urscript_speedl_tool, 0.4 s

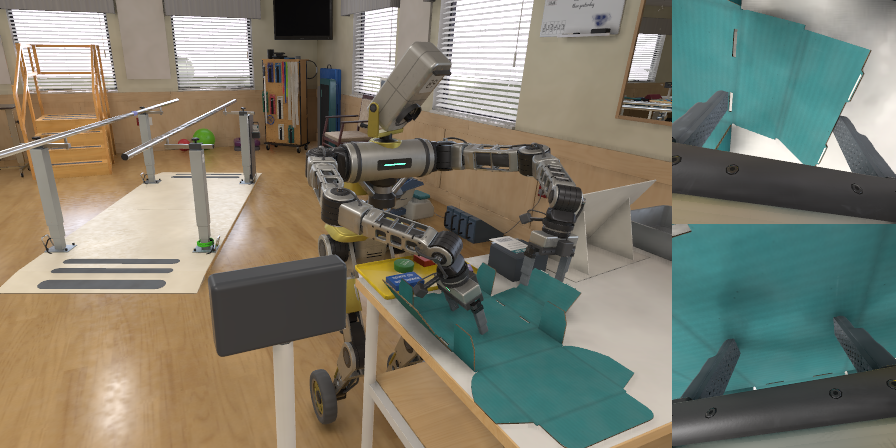R 320 582 932, 38 91 16, -39 0 92, 98. L 523 521 1015, -11 99 -5, 92 12 38, 110. Base. Camera 1399, 0 35 94, 100 -1 0

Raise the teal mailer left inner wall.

speedl(in_tool([0.000, 0.000, 0.000, 0.00, 0.00, 0.00]), a=5) # right
rq_move(27) # right
speedl(in_tool([0.001, 0.042, 0.011, -0.12, 0.01, 0.00]), a=5) # left
rq_move(1) # left
set_base([0.000, 0.000, 0.000])
